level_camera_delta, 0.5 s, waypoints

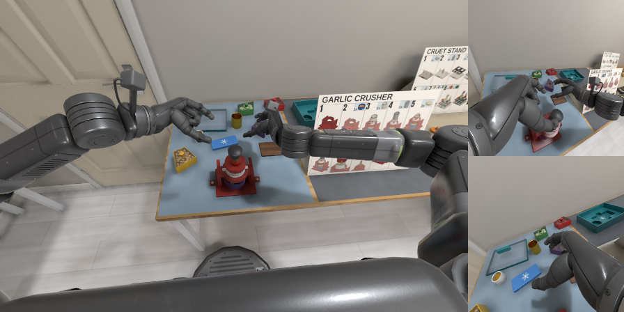R 68 441 458, -67 63 39, 50 0 86, 84, tips 15 -3 124, 24 97 125, 6 96 126, -10 40 66, -22 39 60. L -65 308 318, 78 62 -1, -1 0 -100, 44, tips 15 -6 124, 15 -87 125, 6 -44 74, -10 -40 66, -22 -39 60. Base. Head -5 53. Camera 601, 0 81 59, 100 0 0

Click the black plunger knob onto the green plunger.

done
